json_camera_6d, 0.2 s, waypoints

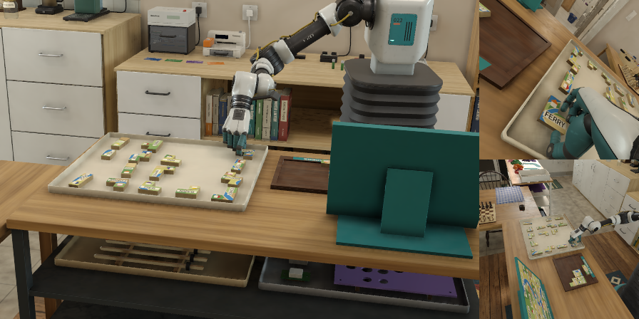R 5 -16 2044, -3 94 35, -17 34 -93, 23, tips 17 20 107, 17 74 108, 6 44 74, -10 40 66, -22 39 59. Base. Camera 708, 3 -94 -35
{"arm": {"position": [0.005, -0.016, 2.044], "rotation": [0.985, 0.089, -0.151, -0.172, 0.337, -0.926], "gripper": 0.023, "thumb": [0.017, 0.020, 0.107], "index": [0.017, 0.074, 0.108], "middle": [0.006, 0.044, 0.074], "ring": [-0.010, 0.040, 0.066], "little": [-0.022, 0.039, 0.059]}, "base": [0.000, 0.000, 0.000]}

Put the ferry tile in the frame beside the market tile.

{"arm": {"position": [0.005, -0.016, 2.044], "rotation": [0.986, 0.081, -0.145, -0.164, 0.341, -0.926], "gripper": 0.000, "thumb": [0.016, 0.027, 0.107], "index": [0.017, 0.065, 0.107], "middle": [0.006, 0.044, 0.074], "ring": [-0.010, 0.040, 0.065], "little": [-0.021, 0.039, 0.058]}, "base": [0.000, 0.000, -0.001]}
